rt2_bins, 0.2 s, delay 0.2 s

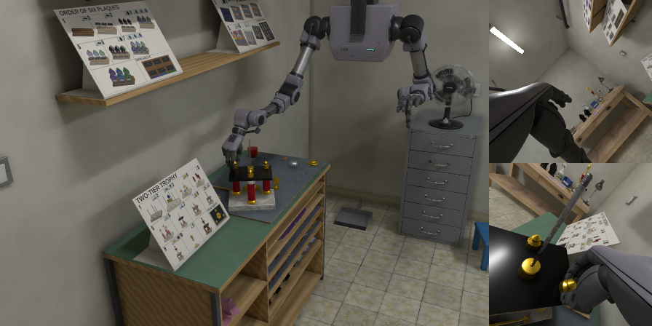R 596 -405 184, 1 -2 -100, 100 -9 1, 18, tips 15 31 124, 22 65 125, 5 62 126, -12 43 56, -28 41 50. L 420 286 427, 76 4 -65, -65 20 -73, 96, tips 15 12 123, 26 -105 124, 5 -106 125, -16 -106 122, -40 -102 103. Base. Camera 2246 535 975, -81 -44 -38, -46 89 -4

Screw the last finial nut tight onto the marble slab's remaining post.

0 128 128 128 130 126 49 246 128 128 128 128 128 128 128 128 128 128 128 128 128 128 128 128 128 128 128 128 128 0 128 128 128 128 128 128 128 128 128 128 128 128 128 128 128 128 128 128
